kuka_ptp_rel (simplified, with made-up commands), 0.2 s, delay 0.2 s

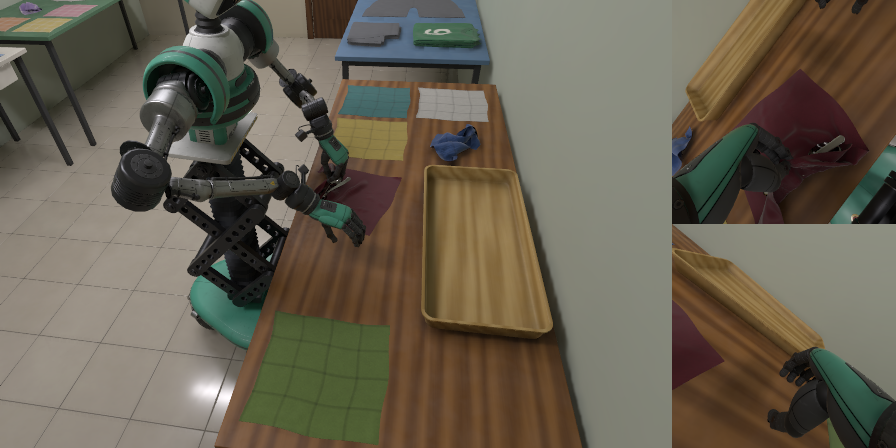R joints 17 86 -48 130 8 -43 81, 423 -292 867, 21 1 -98, 98 1 21, 49, tips 14 15 124, 21 80 125, 4 79 125, -13 80 122, -27 82 109. L joints 31 25 -61 122 22 -97 50, 323 2 846, -28 9 -95, -91 29 30, 0, tips 16 -51 120, 23 -56 126, 4 -56 126, -12 -50 121, -28 -52 109. Torso joints 295. Base. Camera 566 -1150 1680, -14 74 -66, 99 16 -3

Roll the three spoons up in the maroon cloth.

R: GRIP(49.7)
L: PTP_REL {A1 1.40, A2 -2.10, A3 0.91, A4 -4.34, A5 2.67, A6 -1.26, A7 -1.52}
